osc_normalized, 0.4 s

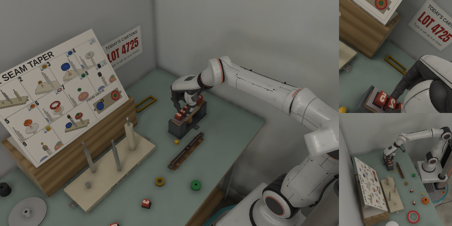R 549 37 112, 1 0 -100, 99 17 1, 7, tips 21 46 176, 22 86 178, 10 64 89, -15 60 80, -31 59 72. Camera -52 585 920, 55 -44 -71, -63 -78 -1

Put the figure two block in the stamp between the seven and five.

[0.000, 0.000, 0.000, 0.000, 0.000, 0.000, -0.26, -0.010, -0.437, 0.024, -0.024, 0.399, 0.028, -0.002, -0.010, 0.064, 0.003, -0.015, 0.048, 0.003, -0.018, 0.054]
